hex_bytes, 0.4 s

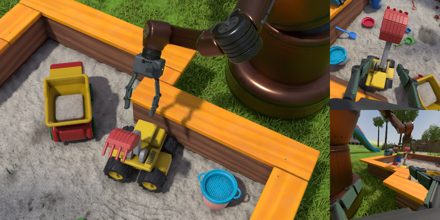R 141 1267 1535, 10 7 -99, -94 -33 -12, 138. L -64 1229 892, -20 81 -55, -94 0 35, 80. Camera 1667, 2 81 58, 100 -2 0

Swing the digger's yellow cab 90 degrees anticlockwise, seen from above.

done
